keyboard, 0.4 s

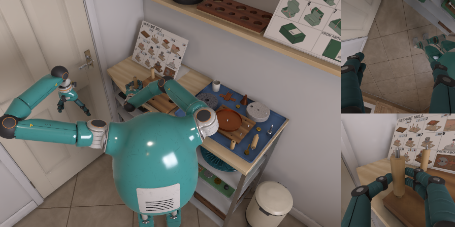R -229 1117 1330, 4 9 100, 100 -1 -4, 19, tips 0 -17 145, 12 18 146, -12 18 146. L -482 959 925, 1 100 0, 97 -1 -23, 126, tips 0 75 145, 12 -74 147, -12 -74 147. Base. Camera 1198, 0 73 69, 100 0 0

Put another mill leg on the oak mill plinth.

R> d1 f10 x15
